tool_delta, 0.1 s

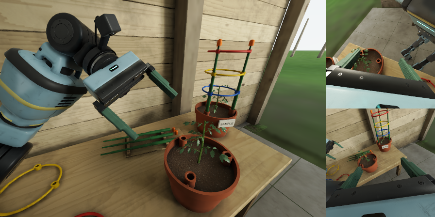R 401 -19 -56, -12 43 90, 99 -2 14, 110. L -19 112 212, 73 61 -31, -62 40 -68, 110. Base. Head 6 26. Camera 1183, 0 44 90, 100 0 0

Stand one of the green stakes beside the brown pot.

L484500500503497497460 B500500500
